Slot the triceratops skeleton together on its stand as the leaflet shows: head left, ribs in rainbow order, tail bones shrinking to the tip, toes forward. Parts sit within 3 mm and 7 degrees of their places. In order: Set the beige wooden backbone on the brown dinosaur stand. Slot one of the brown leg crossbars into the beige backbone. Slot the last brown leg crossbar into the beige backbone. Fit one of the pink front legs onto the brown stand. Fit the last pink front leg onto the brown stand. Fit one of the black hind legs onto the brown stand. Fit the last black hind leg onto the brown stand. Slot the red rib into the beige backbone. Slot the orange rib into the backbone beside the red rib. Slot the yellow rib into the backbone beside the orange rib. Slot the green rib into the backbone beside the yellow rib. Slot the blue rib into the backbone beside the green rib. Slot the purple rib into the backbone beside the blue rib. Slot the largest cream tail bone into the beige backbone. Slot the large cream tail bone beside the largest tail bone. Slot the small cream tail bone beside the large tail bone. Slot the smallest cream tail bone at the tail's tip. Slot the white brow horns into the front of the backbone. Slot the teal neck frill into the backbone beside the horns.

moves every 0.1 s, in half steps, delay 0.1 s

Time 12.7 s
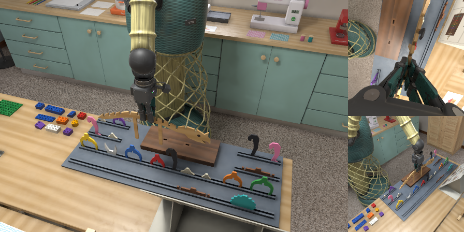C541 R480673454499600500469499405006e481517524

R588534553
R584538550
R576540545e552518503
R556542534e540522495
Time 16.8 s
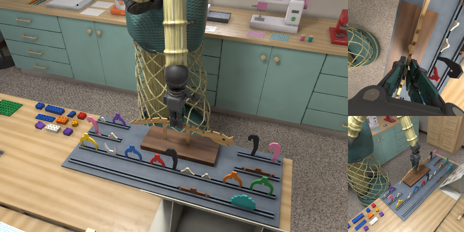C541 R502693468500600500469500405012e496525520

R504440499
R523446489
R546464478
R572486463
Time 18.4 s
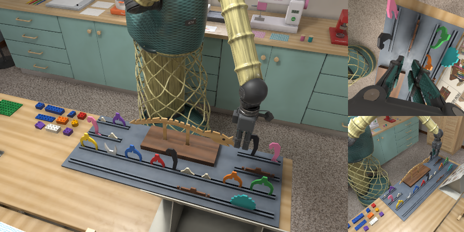C541 R567693435499600500469500405022e533558517

R565564463e522586465
R542570476e519576475
R521564488e511558480
R505548498e505536487
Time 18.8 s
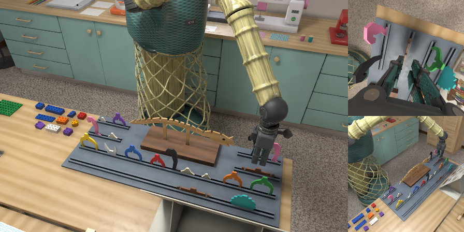C541 R579705428499600500469500405022e537571512

R498528499e501518492
R498512499e501508496
R500506500e501504498
hold
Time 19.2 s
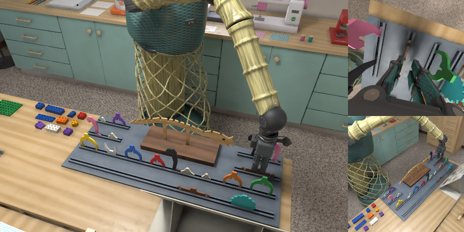C541 R580712428500600500469500405022e538577510

hold
hold
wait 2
R497500501
hold
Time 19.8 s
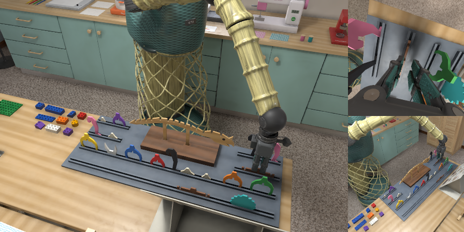C541 R580712428500600500469499405022e538577510

hold
hold
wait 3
R504514506
R509528510
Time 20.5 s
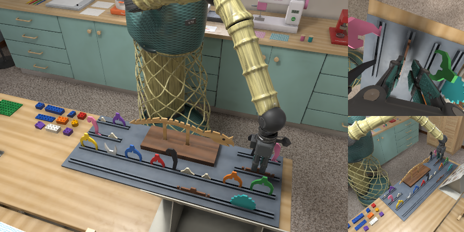C541 R580713428500600499469499405022e538577510

R509538510499500502500
R505536504
R501526503
R500514500
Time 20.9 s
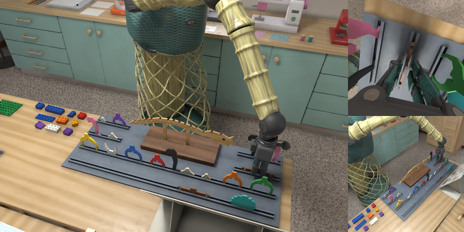C541 R581720429499600499469499405022e540583509

R500506500
hold
R499498502500500500478
R499498502
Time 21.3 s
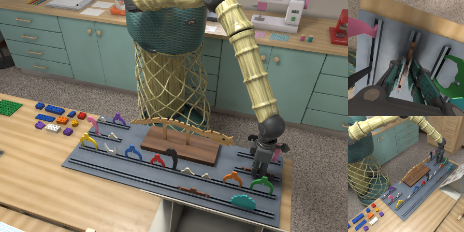C541 R581722429499600499469499405022e540584509

R500500500
hold
hold
hold
R500488500
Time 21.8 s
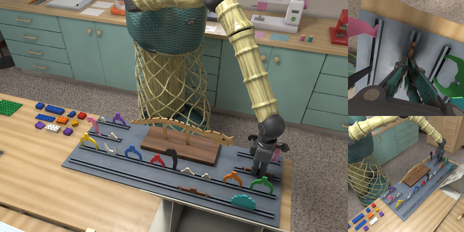C541 R581721429499600499469499405006e540583509

R500472500500502500500
R500450500500512500500
R498436499500524500500e485454507
R497428501500532500500e484448509
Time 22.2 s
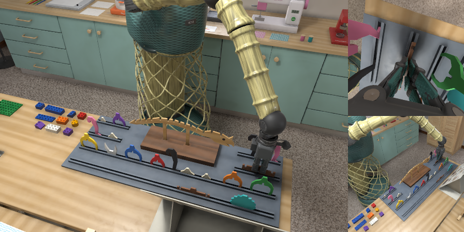C541 R581714429499600499463499407006e538576511

R495430502502536501500e484450509
R490434505502538501500e483450511
R485436507502538501500
R476438515500538500500e488444521
